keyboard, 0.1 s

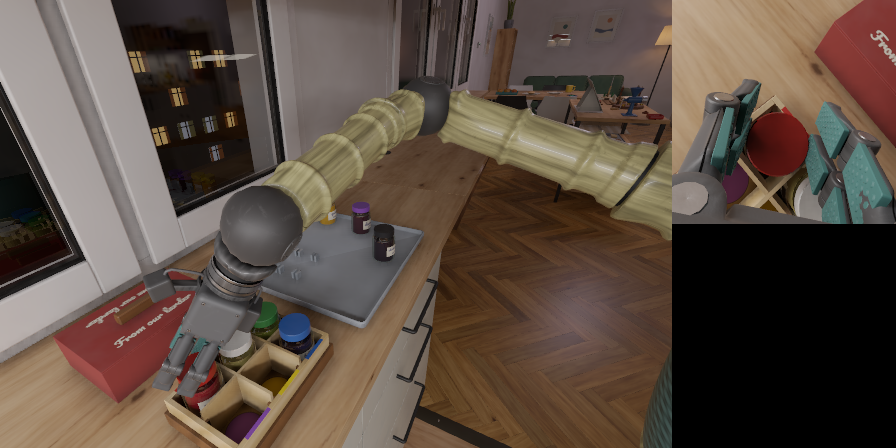R -216 350 297, -56 83 -5, -10 -1 99, 49. Base. Camera 1363, -2 46 89, 100 4 0

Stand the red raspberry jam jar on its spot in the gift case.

> f4 w1 x15
